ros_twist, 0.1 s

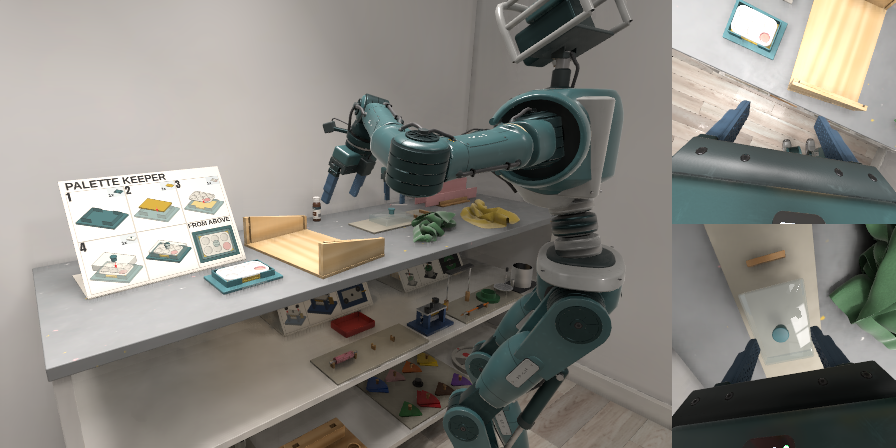R 562 -395 97, -1 -2 -100, -91 41 1, 72. L 449 257 245, 41 -9 -91, -21 -98 0, 90. Base. Camera -11 1115 447, 46 -84 -27, -88 -48 0

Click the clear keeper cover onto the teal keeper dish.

right_twist: {linear: {x: 0.017, y: 0.010, z: -0.050}, angular: {x: 0.00, y: 0.00, z: 0.00}}
right_gripper: {position: 0.065}
left_twist: {linear: {x: 0.000, y: 0.000, z: 0.000}, angular: {x: 0.00, y: 0.00, z: 0.00}}
left_gripper: {position: 0.090}
cmd_vel: {linear: {x: 0.000, y: 0.000}, angular: {z: 0.00}}
